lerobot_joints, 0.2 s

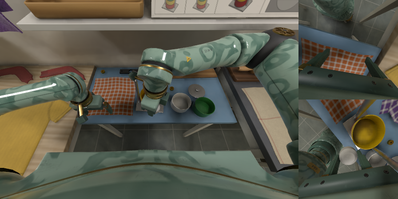R joints 96 16 -91 125 -131 111 6, 329 -20 134, 0 -1 -100, 92 -40 0, 52. L joints 66 64 -78 135 100 -106 106, 345 249 46, -1 0 -100, -5 100 0, 110. Torso joints 269. Base. Camera 160 0 505, 48 0 -88, -1 -100 0
{"right_j1.pos": 95.9, "right_j2.pos": 16.2, "right_j3.pos": -91.1, "right_j4.pos": 124.6, "right_j5.pos": -130.9, "right_j6.pos": 110.9, "right_j7.pos": 5.8, "right_grip.pos": 47, "left_j1.pos": 66.0, "left_j2.pos": 63.8, "left_j3.pos": -77.6, "left_j4.pos": 135.0, "left_j5.pos": 100.0, "left_j6.pos": -105.9, "left_j7.pos": 106.5, "left_grip.pos": 100, "t1.pos": 268.8, "forward.pos": 0.0, "left.pos": 0.0, "turn_left.pos": 0.0}

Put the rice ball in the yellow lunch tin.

{"right_j1.pos": 96.5, "right_j2.pos": 14.8, "right_j3.pos": -91.2, "right_j4.pos": 118.5, "right_j5.pos": -129.9, "right_j6.pos": 109.5, "right_j7.pos": 1.9, "right_grip.pos": 46, "left_j1.pos": 65.9, "left_j2.pos": 63.8, "left_j3.pos": -77.5, "left_j4.pos": 135.0, "left_j5.pos": 99.9, "left_j6.pos": -105.8, "left_j7.pos": 106.4, "left_grip.pos": 100, "t1.pos": 268.8, "forward.pos": 0.2, "left.pos": 0.0, "turn_left.pos": 0.0}
